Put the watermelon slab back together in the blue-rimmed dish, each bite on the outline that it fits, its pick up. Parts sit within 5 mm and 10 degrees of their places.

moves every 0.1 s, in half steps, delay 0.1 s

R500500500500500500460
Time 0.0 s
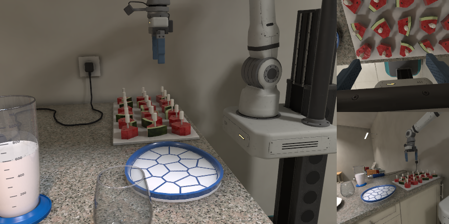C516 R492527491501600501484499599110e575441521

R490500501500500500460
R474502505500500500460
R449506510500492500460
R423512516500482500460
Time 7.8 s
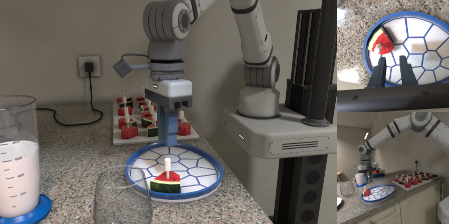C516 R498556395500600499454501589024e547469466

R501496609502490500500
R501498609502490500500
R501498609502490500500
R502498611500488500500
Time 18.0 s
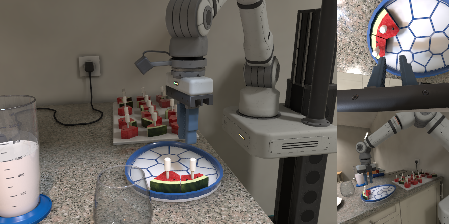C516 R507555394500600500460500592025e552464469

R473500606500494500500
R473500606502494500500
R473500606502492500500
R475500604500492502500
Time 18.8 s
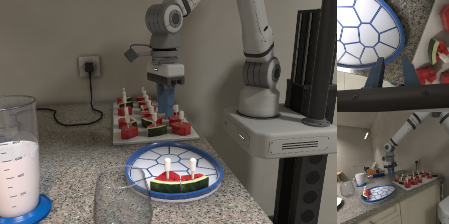C516 R496555439501600500452501588028e554450495

R475500606500492500500
R473500606502492502500
R475504604502494502500
R476508598502496500500
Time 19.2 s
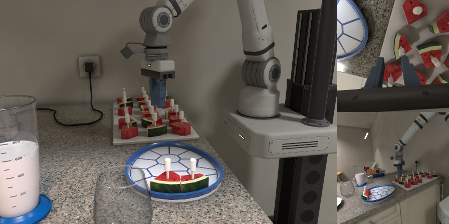C516 R490555464500600500447500584028e556446507

R478508585
R484510562502498500500
R491512537
R496508517
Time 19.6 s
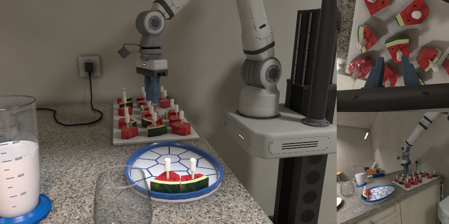C516 R487557479501600500445501584028e556446511

hold
hold
hold
R500514500
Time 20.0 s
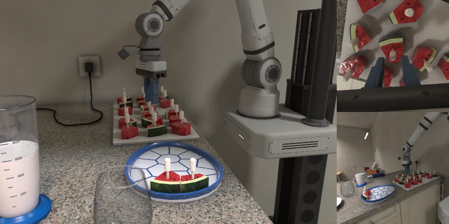C516 R486558481501600500445500583028e556446512

R500528502
R500538500
R500536500500500500481
R500526500
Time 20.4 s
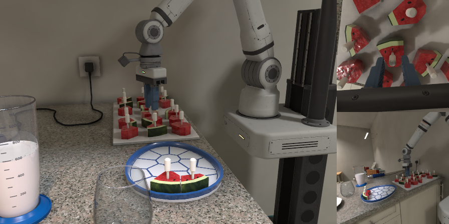C516 R486565481501600500445500583028e552447510

R500514500
hold
hold
hold
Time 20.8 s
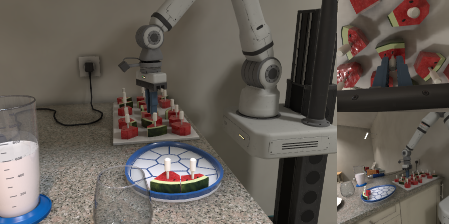C516 R486567481501600500445500583011e551448509

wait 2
R500478500
R500452500
R501420496
R502406486
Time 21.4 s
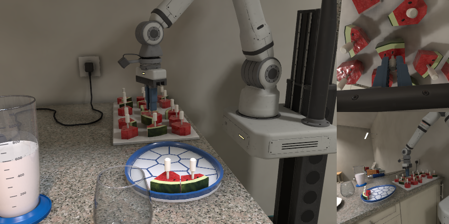C516 R486560481501600500445500583011e556446512

R502426453
R502460419
R501486397500500500500
R503496391
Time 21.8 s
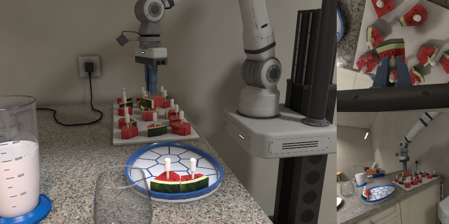C516 R486547469501600501445500583011e557446508

R505498391
R502500389
R502500389
R502500389
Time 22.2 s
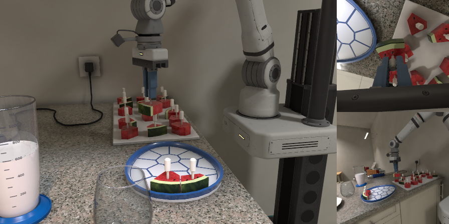C516 R487547446501600501445499584011e552450497

R502500389
R503502391
R505504391
R505506391
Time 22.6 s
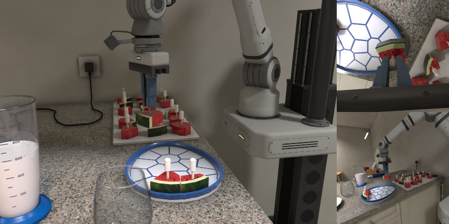C516 R487547423500600501445499584011e547458484

R503512391
R503520395
R502534405
R502542421
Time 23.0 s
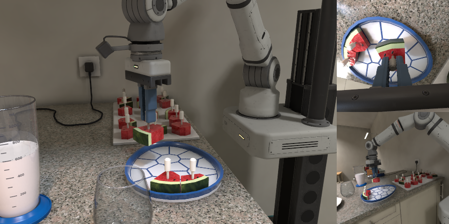C516 R488551400500600501445499584011e543470469

R500542452
R500534480
R501518496
hold
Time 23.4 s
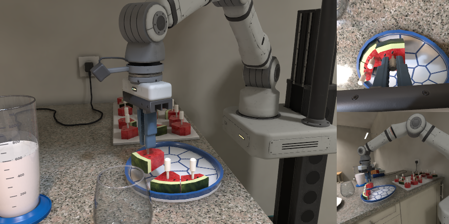C516 R488559391500600501445499584011e541475463

R500500500500498502500
hold
hold
R500504500
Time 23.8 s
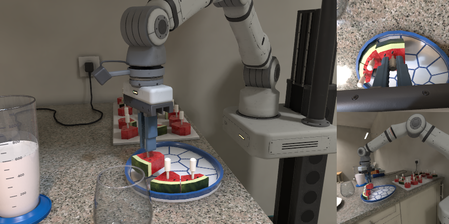C516 R488559391500600501444499583011e541475463

R500512500500502500500
R502524500
R502530500
R502530498
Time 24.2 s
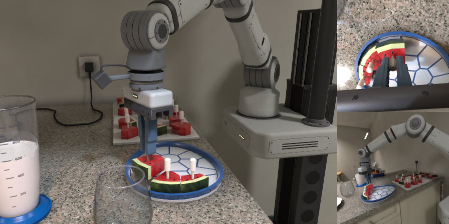C516 R488563391500600501445499584011e541477462

R502524498
R502516498
R502508500
hold
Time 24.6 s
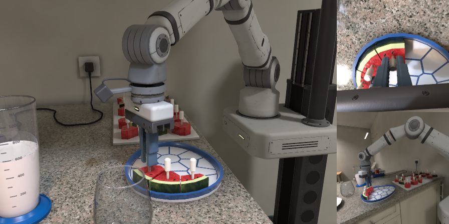C516 R488567391500600501445499583011e540478461

R500502502500500500511
hold
hold
hold
